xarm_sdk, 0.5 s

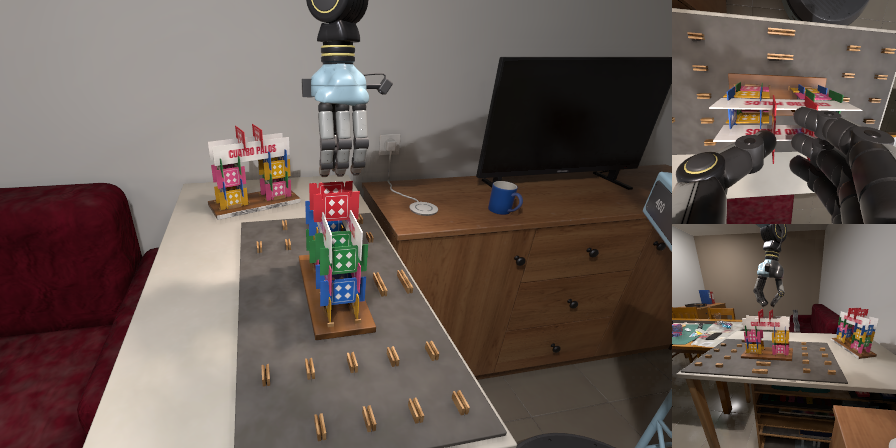R 723 17 306, -6 10 -99, -54 83 12, 16, tips 0 -21 176, 30 19 178, 0 18 179, -30 18 178. Base. Camera 471 686 552, 31 -82 -47, -93 -36 2
arm.set_servo_cartesian([723.1, 16.8, 306.1, 173.1, 0.2, -147.2])
arm.set_gripper_position(87)
arm.move_thumb(0.0, -20.5, 175.7)
arm.move_index(30.3, 18.5, 177.8)
arm.move_middle(0.0, 18.3, 178.6)
arm.move_ring(-30.3, 18.2, 177.9)
base.move(0.0, 0.0, 0.0)

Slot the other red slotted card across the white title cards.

arm.set_servo_cartesian([619.0, 15.1, 353.9, 172.8, -0.4, -147.2])
arm.set_gripper_position(88)
arm.move_thumb(0.0, -20.6, 175.7)
arm.move_index(30.3, 18.0, 177.7)
arm.move_middle(0.0, 18.4, 178.5)
arm.move_ring(-30.3, 18.3, 177.9)
